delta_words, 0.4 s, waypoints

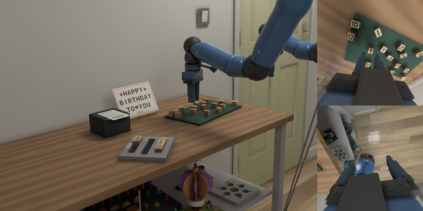R 515 408 1910, 0 100 0, 75 0 66, 94. L 130 425 1592, 0 100 -1, 50 1 86, 28. Base. Camera 505, -1 27 96, 100 4 0

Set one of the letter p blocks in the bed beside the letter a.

R right 0 L right 46 down 16 away 68 cw 22 B500500500
